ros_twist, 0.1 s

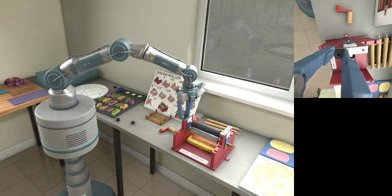R -446 -558 191, 1 -1 -100, -10 -99 1, 25. Base. Camera -1288 225 838, 77 -47 -43, -53 -85 0

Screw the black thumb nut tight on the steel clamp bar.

twist: {linear: {x: -0.019, y: 0.009, z: 0.000}, angular: {x: 0.00, y: 0.00, z: -2.00}}
gripper: {position: 0.015}
cmd_vel: {linear: {x: 0.000, y: 0.000}, angular: {z: 0.00}}
